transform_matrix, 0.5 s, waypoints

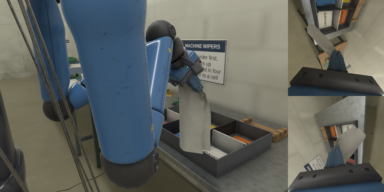R 446 -7 340, 67 8 -74, -74 0 -67, 3. L 446 101 338, 58 -50 -65, 75 0 67, 2. Base. Camera -21 -483 512, 47 83 -29, 86 -51 -5
right matrix: 0.053 -0.740 0.670 0.446 -0.997 0.000 0.079 -0.007 -0.058 -0.672 -0.738 0.340; gripper: 0.003
left matrix: 0.331 0.745 0.578 0.446 0.867 0.001 -0.498 0.101 -0.372 0.667 -0.646 0.338; gripper: 0.002
base: 0.000 0.000 0.000

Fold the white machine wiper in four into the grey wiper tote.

right matrix: 0.054 -0.740 0.671 0.448 -0.997 0.000 0.079 -0.005 -0.058 -0.673 -0.737 0.326; gripper: 0.000
left matrix: 0.330 0.745 0.580 0.448 0.868 0.002 -0.496 0.102 -0.370 0.667 -0.646 0.327; gripper: 0.000
